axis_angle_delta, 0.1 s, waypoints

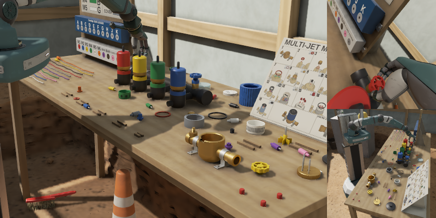R 357 717 115, 0 0 -100, 40 92 0, 38, tips 14 19 125, 24 72 125, 6 71 126. Base. Camera 628 -1164 504, -8 94 -32, 100 9 1

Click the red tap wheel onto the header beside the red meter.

position: 0.0 0.0 0.0; rotation: -0.06 0.34 0.94 0.8; gripper: 2.3; thumb: 0.1 1.2 -0.2; index: 0.0 -0.5 -0.1; middle: 0.0 -0.6 -0.2
base: 0.0 0.0 0.0
